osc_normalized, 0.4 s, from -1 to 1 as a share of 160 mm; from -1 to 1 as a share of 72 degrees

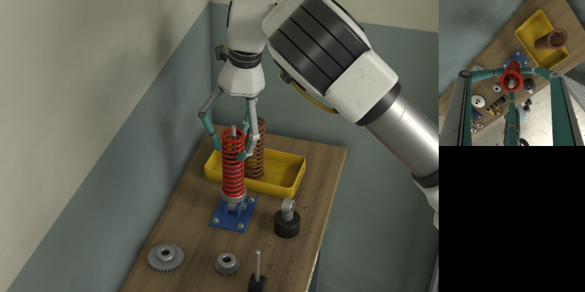R 597 -382 180, 11 2 -99, -87 -49 -11, 41, tips 0 -26 199, 24 14 199, -24 14 199. Base. Camera 59 599 1068, 39 -68 -62, -87 -49 -1

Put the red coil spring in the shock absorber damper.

[0.002, -0.002, 0.059, 0.000, 0.000, 0.000, 0.40, 0.000, -0.046, 0.002, 0.038, 0.021, 0.002, -0.039, 0.021, 0.002, 0.000, 0.000, 0.000]
